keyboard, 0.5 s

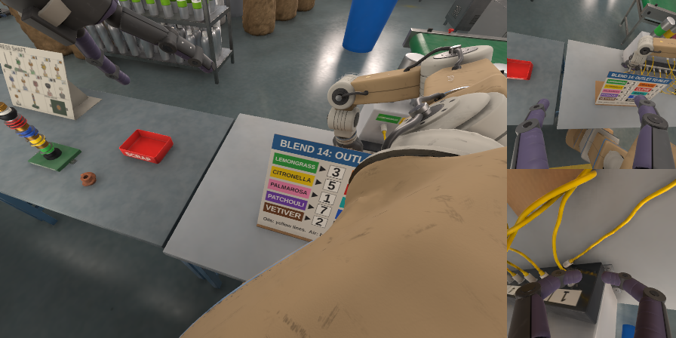R 349 577 480, 43 90 9, -71 28 64, 26, tips 0 -21 130, 0 21 131. L -133 146 287, 33 82 48, 94 -25 -22, 126, tips 0 75 146, 0 -74 147. Base. Head -45 52. Camera 648, 0 79 61, 100 0 0

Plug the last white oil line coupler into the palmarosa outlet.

R> a19 f15 s6 i6 e25 j9 x1
